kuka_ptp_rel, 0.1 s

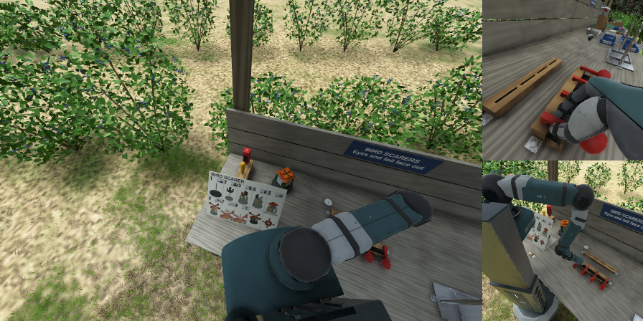R joints 80 86 114 -65 45, 165 -400 56, 46 -19 -87, -41 -91 -2, 7, tips 15 35 124, 21 57 126, 4 58 125. Torso joints 907. Base. Camera 13 160 1051, 59 -10 -80, -17 -98 0

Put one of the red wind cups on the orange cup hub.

PTP_REL {A1 -0.99, A2 -1.20, A3 1.64, A4 -0.44, A5 -0.17}
GRIP(0.0)
